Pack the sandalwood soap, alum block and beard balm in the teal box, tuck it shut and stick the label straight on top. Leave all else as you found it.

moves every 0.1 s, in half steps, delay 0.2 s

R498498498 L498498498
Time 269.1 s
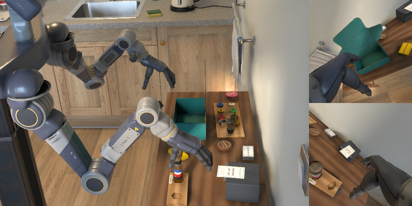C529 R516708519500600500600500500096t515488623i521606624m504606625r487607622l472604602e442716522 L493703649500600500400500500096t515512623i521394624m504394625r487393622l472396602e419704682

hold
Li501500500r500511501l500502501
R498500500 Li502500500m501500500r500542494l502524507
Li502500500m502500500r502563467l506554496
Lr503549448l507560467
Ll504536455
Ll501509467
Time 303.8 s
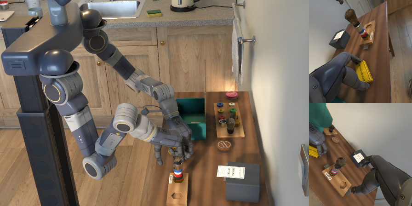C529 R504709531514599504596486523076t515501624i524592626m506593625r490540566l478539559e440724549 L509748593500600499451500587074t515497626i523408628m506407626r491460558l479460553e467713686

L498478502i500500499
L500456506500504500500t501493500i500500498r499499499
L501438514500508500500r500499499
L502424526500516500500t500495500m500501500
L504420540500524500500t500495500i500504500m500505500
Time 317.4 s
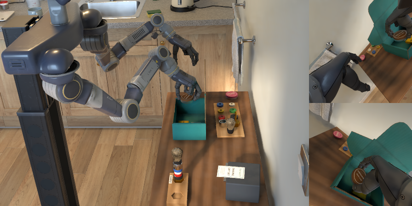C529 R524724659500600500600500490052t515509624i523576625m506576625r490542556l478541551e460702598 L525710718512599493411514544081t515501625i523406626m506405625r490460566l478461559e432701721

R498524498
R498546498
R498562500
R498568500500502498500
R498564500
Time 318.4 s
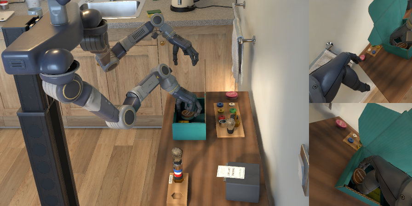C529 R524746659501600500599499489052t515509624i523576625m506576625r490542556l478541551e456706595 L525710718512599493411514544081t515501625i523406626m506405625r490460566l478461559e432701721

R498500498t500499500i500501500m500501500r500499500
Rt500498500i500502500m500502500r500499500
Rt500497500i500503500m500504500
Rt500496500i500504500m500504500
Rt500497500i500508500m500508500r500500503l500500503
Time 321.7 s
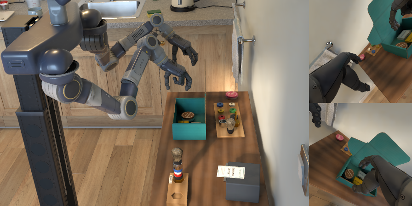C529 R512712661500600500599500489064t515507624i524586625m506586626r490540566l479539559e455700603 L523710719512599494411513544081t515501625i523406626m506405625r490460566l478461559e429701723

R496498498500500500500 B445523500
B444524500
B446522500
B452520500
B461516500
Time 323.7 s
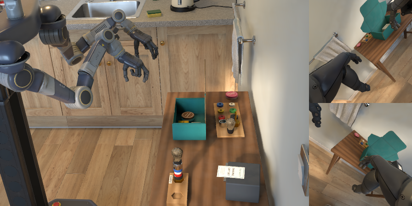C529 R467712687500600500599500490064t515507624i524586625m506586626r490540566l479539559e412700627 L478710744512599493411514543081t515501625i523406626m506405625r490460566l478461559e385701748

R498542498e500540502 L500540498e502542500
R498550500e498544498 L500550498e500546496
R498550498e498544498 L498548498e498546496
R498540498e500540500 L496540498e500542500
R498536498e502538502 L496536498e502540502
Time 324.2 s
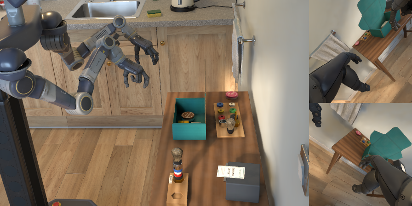C529 R467721687500600500599500490064t515507624i524586625m506586626r490540566l479539559e411708627 L478719744512599493411514543081t515501625i523406626m506405625r490460566l478461559e385710747

R498538498e502538502 L498538498e502540502
R498542498e500540500 L498540498e502540500
R498538498e500538500 L498538498e502540500
R498530498e502534504 L498528498e502534504
R498514498e504522506 L498514498e504522508
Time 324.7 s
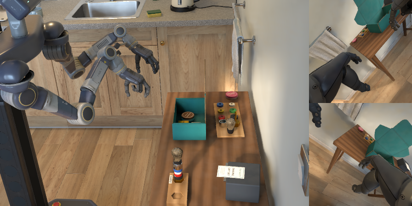C529 R467733687500600500599500490064t515507624i524586625m506586626r490540566l479539559e411720627 L478730744512599493411514543081t515501625i523406626m506405625r490460566l478461559e385721747

hold
hold
hold
hold
R503494488502500496500t500502500i500498500m500498500 L503498486498498498500t500501499m500502500
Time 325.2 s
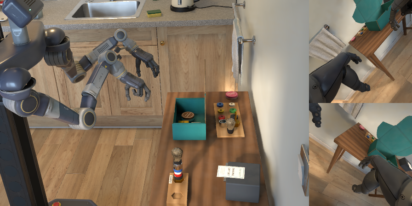C529 R467737687500600500599500490064t515507624i524586625m506586626r490540566l479539559e412725627 L478734744512599493411514544081t515501625i523406626m506405625r490460566l478461559e385726748

R510486473503498490500t500510500i500490500m500490500 L510494467496496498500t500492499i500509499m500511500
R523476450509496481500t500512500i500488500m500488500 L520488441492494497500t500490500i500511500m500512501
R534468432512494475500t499511500i500488500m500487500 L529482418488492497500t500488500i501511500m500512500
R539462421512494471500t499510500i500495500m500494500 L532480406486490495500t500488500i501512500m500512500
R541458417512494469500t500502500i500495500m500494500 L534480402486490495500t500490500i500512500m500512500e527512484
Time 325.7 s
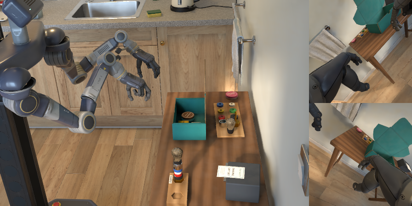C529 R470734682508600503599492491047t516515624i524577625m506578626r490540566l479539559e412729622 L480733737514599490410517540066t515495624i523414625m506414625r490460566l478461559e387728746

R541458417514494469500t500503500 L534482402486490495500t500490500i500511500m500510500e531506488
R541458421514494471500i500498499m500498499 L536482402488492495500t500490500i500505500m500505500
R546452429510496475500t501507499i500497500m500496499r500500498l500500499 L536482402490494497500t500500499
R552444439509498479500t500501500i500499500m500499500r499500500l500500501 L534482400492494497500t500496499i499505499m500504499r500500499l501500499
R557436452505498484500t500504499i500497500m500498499r500500499l501500500 L534482402492494497500t500501500i500501500m500501500r500499500l501500500
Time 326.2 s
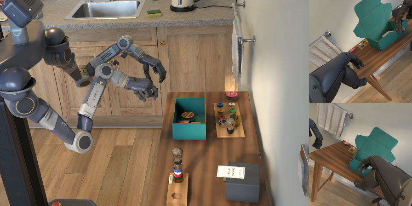C529 R483723660534593517594467494030t515523625i524569625m506568625r490540566l479539559e409739606 L491728711519596479408525530034t515478625i524430626m506430625r490460566l478461559e395731742

R558430460503498488500t500499500i500501500m500502500r500500501l500500501 L534482402490494497500t500495500i500502500m500502500r500500499e557490482
R560428464503498490500 L534482402490492499500t500498500i500499500m500499500r500500501l500500501
R560428466501498490500 L534486402490492499500t500498500i500501500m500501500r499500500
R560426464501500490500 L534498406486490499500i500499500m500499500r500500501
R560426464503500490500 L531508414484488499500
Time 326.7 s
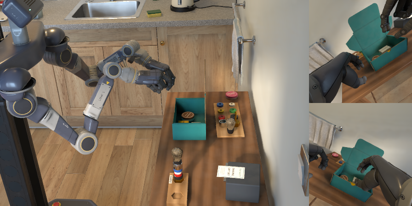C529 R499705648546586522589454494027t515526624i524568625m506568625r490540566l478539560e417734602 L501724684522594472407528522028t515475624i524432625m506433625r490460566l479461559e411729737

R560426464503498490500 L522512437486490499500
R560428466501498490500 L514510461490492499500
R560432464503498490500 L505504484
R562438464507498490500 L500500494
R566458462512496493500
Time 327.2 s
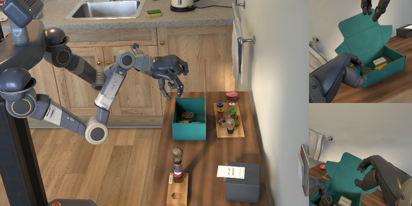C529 R517685639553581524584447495028t515526624i524568625m506568625r490540566l478539560e430721601 L509725664525590464405531510028t515475624i524432625m506432625r490460567l479461560e420731727

R566478464516494495500
R552494471516494497500
R533502480512496499500
R513502491
hold
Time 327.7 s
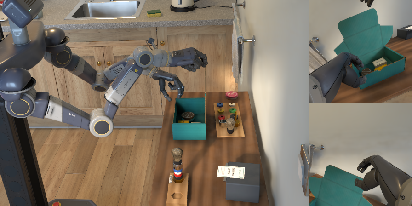C529 R535676630556576535582443492028t515526624i524568625m506568625r490540566l478539560e437712597 L509726663525589463405531509028t515475624i524432625m506432625r490460567l479461560e420731727

hold
R496500498
Rt500503500i500496500m500496500 L498500498t500497500i500504500m500504500
R498504500t500504500 L498506498t500496500i500505500m500505500e498498504
R500508502i500495500m500496500 L500512496i500505500
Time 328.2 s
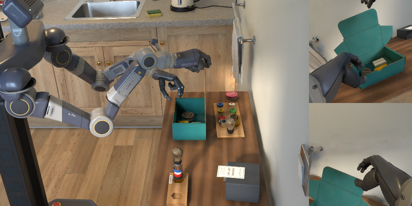C529 R537676629555575537582443492028t515526624i524568625m506568625r490540566l478539560e437711596 L509726664525589463405531509028t515475624i524432625m506432625r490460567l479461560e420731727

R504516504t499500500i500499500m500499500 L502522496t500501500i500501500m500501500
R506524504t500506499i499497499m500497499r500500499l501500499 L502532494500502500500t500495499i500502499m500502499r500500499l500500499
R508530505t500501500i500499500m500499500r500499500l501500500 L500530496t499498500i500501500m500501500l500501500
R506526506t501508498i499495499m500496499r500500498l500500498 L500518496t500496499i500502499m500502499l500500499
R504520504t500499501i500500501m500500501r500500501l500500501 L498508498500500498500t501490497i499506498m500505498r500500497l500500498
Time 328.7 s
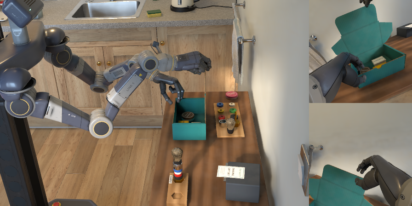C529 R538679630555575537582443492020t515529624i524564625m506564625r490540566l478539560e436713596 L509730663525589463405531510021t516472624i524437625m506436625r490460567l479461560e418733726

R502510502t500504500i500499500m500498500r500501500l500499500 Lt500499500i499500500m500501500r499500500l500499500
R498504500t499496501i501502500m500502500r500500501l500500501 L498498498t500495499i500501500m500502500r500500499l500500499
Rm500501500 Lt499507502i501495502m500497502r500500502l500500501
Lt499505502i501497501
Rt500504500i500497500m500497500 Lt500501502i500501501m500502501
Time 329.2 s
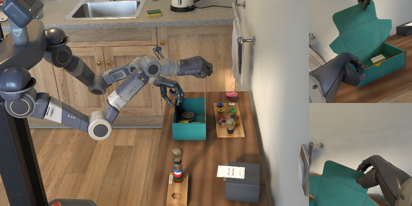C529 R540685631555575537582443492012t515534624i523561625m506561625r490540566l479539559e435715596 L510733662526589463406531510010t516464623i523440624m506440624r490460565l478461559e416734726

Rm500496500 Lt500496500i500505500m500505500
Ri500496500m500496500 Lt500494500i500505500m500506500
Rt500504500i500496500m500496500 Lt500495500i500506500m500505500
Ri500496500m500496500 Lt500496500i500505500m500505500
Rt500499500i500501500m500496500 Lt500501500i500506500m500505500
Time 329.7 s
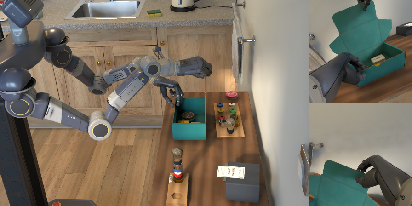C529 R540685631555575537582443492009t515535624i524559625m506559625r490540566l478539560e435715596 L510733662526589463406531510008t515464624i524441625m506443626r490460566l478461559e417734726

Rm500496500 Lt500497499i500501499m500501499
Rm500496500 Lt501489496i499504497m500503497r500500498l501500499
Rt501508498i499496499m500498499r500500499l500500499 Lt502481493i498507496m499506496r500500497l501500497
Rt501516495i498492498m499496497r500500497l501500497 Lt502480492i498509497m499507496r500500497
Rt502520493i498490497m499493496 Lt502482493m499508496r500500497l501500497
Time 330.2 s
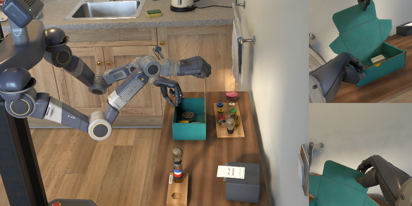C529 R540685631555575537582443492006t515535624i524559625m506553625r490540566l478539560e435715596 L510733662526589463406531510002t515463625i524446625m506447625r490460566l478461559e417734726

Rm499493496r500500497l501501497 Li497510496r500500497
Ri499490497m500492496r500500497 Lr500500497l500499498
Rr500500497l500500498 Lr500500497l500500498
Rr500500497l500500498
R498498498500502498500t501517493m499493496l500500498 Lr500499497l500499498
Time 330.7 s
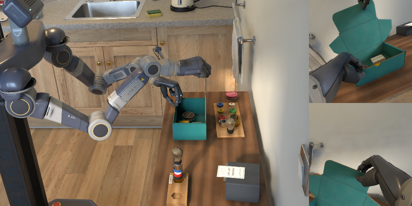C529 R540685631555575537582444492000t515539624i524557625m506552624r490540562l479540556e435715596 L510733662526589463406531510000t515460624i523446625m505447625r490460561l479460555e417734726

Rr500501497l500501498
hold
L498496502t501483494r500499499l500499499
Rr499501499l500501498
hold
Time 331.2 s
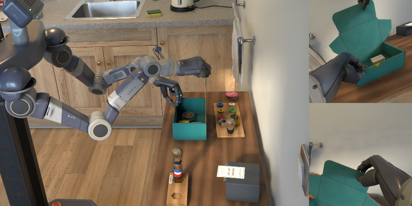C529 R540685631556575536582443491000t516539624i524556625m506552624r490541558l479541553e435715597 L510733662526589463406531510000t515460624i523446625m505448625r490459557l479459552e417734726

Lr499499499
Ri497490496r500502499
R494498498500500498500
R488500499500500494500
R482506501499500486500
R478516501499500476500
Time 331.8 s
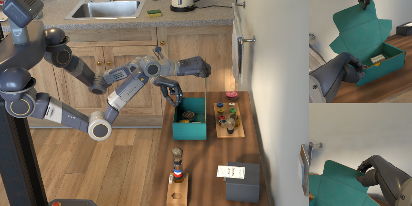C529 R540685631556575536582443491000t516539624i523556625m506552624r490543556l478542551e435715597 L510733663526589463406531510000t515460624i523446625m505447625r490458556l478458551e417734726

R476526499496500470500t500516494
R478536499496500466500
R484546499496500466500t499513495i498488495 L498498498
R488554499496500466500
R494562498494500468500t497508497i498485494m499489494
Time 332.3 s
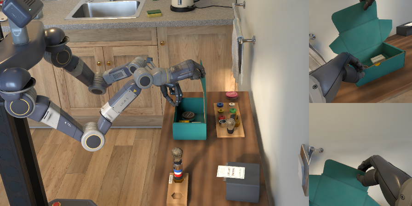C529 R534687632572560535566425492000t517543623i523558626m506554625r490543556l478542551e425728595 L510733663526589463406531510000t515459624i523446625m505447625r490458556l478458551e417734726

R500570498494502468500t499511496i498487496m499490495 Lt500484493r500499500
R502568498496502468500
R500558498496500470500t500514494i498492498
R500546498497500476500
R502534498499500482500t502516492i499494497m499488494
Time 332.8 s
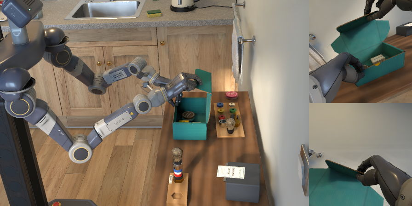C529 R532697632588534533537407495000t517543623i523556625m507557626r490543556l478542551e412740595 L510733663526589463406531510000t514460624i523446625m505447625r490457556l478458551e417734726

R502524498500500492500
hold
R502512496500500502500
hold
hold
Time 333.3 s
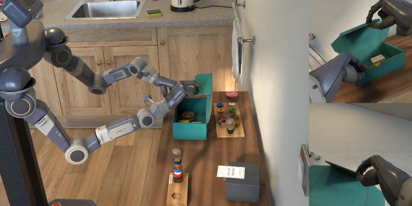C529 R532702632592520533522403497000t516542623i523556625m507558626r490543556l478542551e409741596 L510733663526589463406531510000t514460624i523446625m505447625r490457556l478458551e417734726

R502506498501500510500t501508497i499497499m499493497 Lt500492497i499505498m500504498
R500498498501500516500t500499500i500499500m500499500 L498498500t500501500i500501500m500501500
R496486498503500524500t500499500i500502500m500501500 Lt500501500i500498500m500498500
R492474499504500530500t500498500i500503500m500503500 Lt500502500i500497500m500497500
R490466497504500534500t500497500i500504500m500504500 L498496500t500503500i500496500m500496500
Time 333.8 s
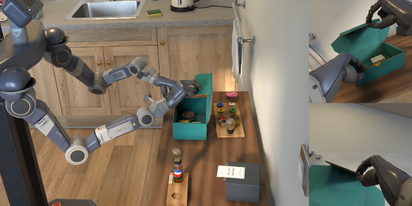C529 R532702632591524533526404497001t516541623i523556625m507558626r490543556l478542551e409741595 L510733663526589463406531510000t514461624i523445625m505447625r490457556l478458551e417734726

R488464497504500536500t500491501i500508500m500508500r500499502l500499501 L498494500t500508500i500493500m500491500r500501502l500501501
R486460497504500536500t499489501i500510500m500508499r500496504l501498505 L498482502t501510500i500491500m500489500r500501504l500502504
R486460493502500536500t499491501i500506500m499504499r500499505l500499504e544468491 L498468506498500502500i501493500l500501503
R481458487502500534500r500499503l501498504 L511446517494500506500i501496500m501496500r500501506l501501505
R479456479504500532500t500497500r500500502l500499504 L528430528493502510500r500501505
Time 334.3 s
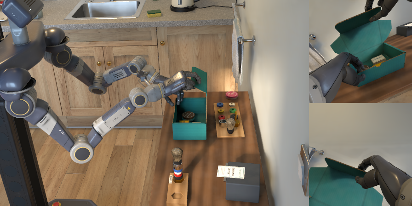C529 R530694632580549534555416493019t516532624i524566625m507567626r490541558l478540552e415737593 L510732663526589463406531510017t514469624i523437625m505437625r490458558l478460553e417734726

R478458471504498532500t500498500r500500502l501499504 L546426537489502515500r500501505l501501504e558430524
R482466463506498532500r500500502 L561428544485502517500r500500502l500500502e559424518
R491480456510498531500r500500502 L567428548485502515500r500500501e557424508
R503494456514498531500r500500502 L567428546485502513500e554426499
R515508451516498531500r500500502 L567432546485502513500e554424491
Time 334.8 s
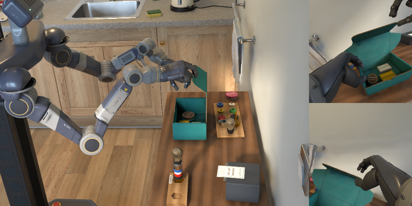C529 R524684626561570537577437491026t515527624i524568625m506568625r490541563l479539559e427727591 L519715672515588455403521509025t515473624i524433625m506433625r490460566l479461559e430719731

R519518451516496531500r500500502 L567440546483502513500
R521524453516496529500 L566464538485502515500
R523528456514498525500 L564488530487502517500
R525532456514498527500 L553504521489500515500
R529536452516498529500 L539512516491500513500
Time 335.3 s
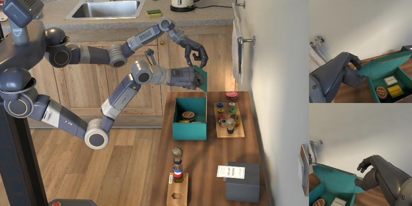C529 R527688614538578549592464486026t515527624i524568625m506568625r490541566l479539559e434718587 L538698683502581442401509510025t515473624i524433625m506433625r490460566l478461559e444698728

R529538452516498529500 L523512509494500506500
R529536454516498527500 L506506502498498502500
R524528464511498523500 L498502500
R514518475507500516500
R505508488504500508500
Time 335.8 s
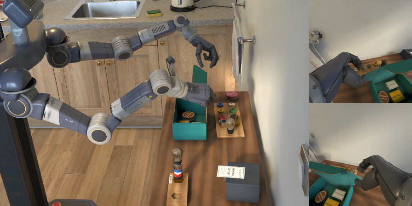C529 R535698602516577561599492486026t515527624i524568625m506568625r490541566l479539559e439708581 L547700687494576436401500510025t515473624i524433625m506433625r490460566l478461559e451687720

hold
R498500498
hold
hold
hold
